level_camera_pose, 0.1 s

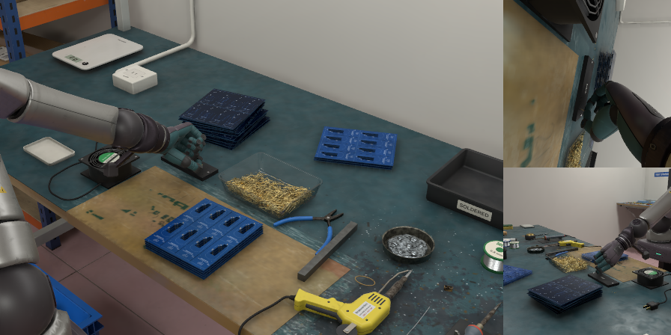R -105 801 1293, 76 65 -1, -5 7 100, 0, tips 18 40 106, 19 50 107, 7 44 68, -10 41 61, -21 40 55. Base. Camera 821, 0 53 85, 100 1 0
R474700573576565499495507600000t500500500i500500500m500500500r500500500l500500500 B500500500

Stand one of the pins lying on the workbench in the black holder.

R473700573585552498494513599000t501503498i501497498m500500499r500500499l500501499
